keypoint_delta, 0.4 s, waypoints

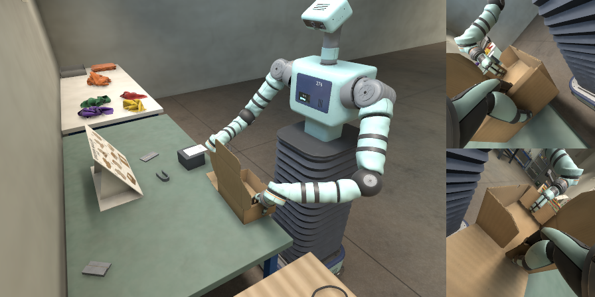R -9 770 1000, 0 100 0, 43 0 -90, 0, tips 12 35 104, 17 44 105, 3 46 105. L 127 764 801, -2 100 3, 46 3 -89, 36, tips 14 -28 105, 18 -76 105, 3 -77 105. Base. Camera 1576, -2 50 87, 100 4 0

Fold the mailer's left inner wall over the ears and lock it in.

R499502500500500500500500500t507524488i499482490m501488494 L505508490483501533497495505t503468484i499523498m500514499 B500500500
